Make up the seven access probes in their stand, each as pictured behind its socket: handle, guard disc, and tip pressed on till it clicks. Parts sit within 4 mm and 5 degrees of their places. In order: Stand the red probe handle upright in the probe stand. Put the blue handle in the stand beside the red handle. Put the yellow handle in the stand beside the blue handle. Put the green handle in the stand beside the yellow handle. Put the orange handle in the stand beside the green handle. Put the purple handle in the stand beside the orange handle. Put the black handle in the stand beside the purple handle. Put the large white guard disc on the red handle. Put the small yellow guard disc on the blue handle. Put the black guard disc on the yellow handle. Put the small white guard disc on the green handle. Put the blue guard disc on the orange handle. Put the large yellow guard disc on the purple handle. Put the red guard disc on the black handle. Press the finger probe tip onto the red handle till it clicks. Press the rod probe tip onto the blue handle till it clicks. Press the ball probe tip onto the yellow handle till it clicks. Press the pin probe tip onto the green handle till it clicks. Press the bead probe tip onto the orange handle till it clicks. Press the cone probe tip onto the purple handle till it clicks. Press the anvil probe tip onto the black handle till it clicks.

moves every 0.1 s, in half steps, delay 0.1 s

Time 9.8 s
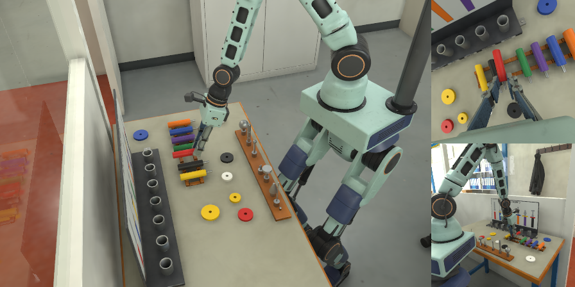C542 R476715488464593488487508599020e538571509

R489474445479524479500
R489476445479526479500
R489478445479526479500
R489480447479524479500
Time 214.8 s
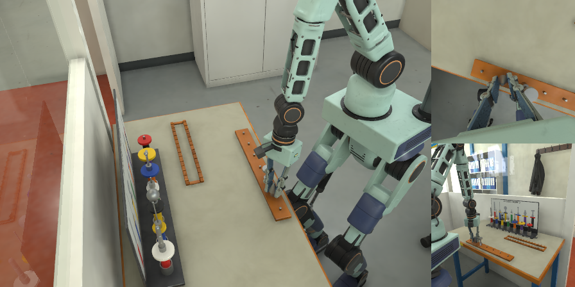C542 R535722449490599489425500566023e563568471

R459448511
R431446515
R412452521
R399458526e490502507
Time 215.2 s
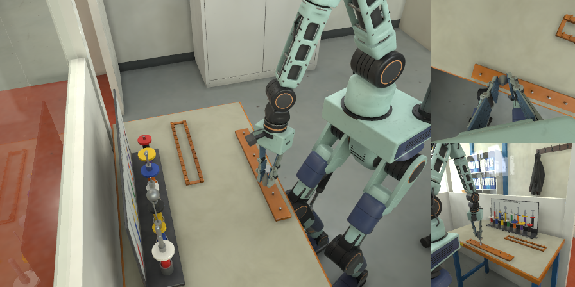C542 R527711452490599489425500566023e570563474

R397464524e478508503
R398468524
R397472526
R395474527
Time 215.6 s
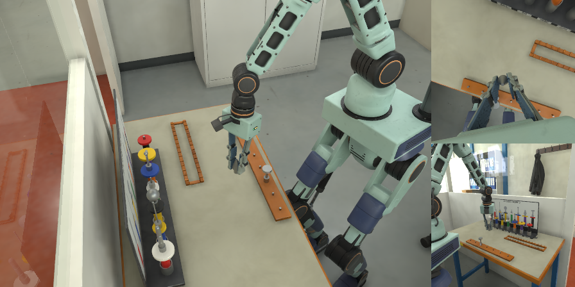C542 R505703457491599489425500566023e566565476

R395476525
R393476526501500504500
R393478526
R395480525
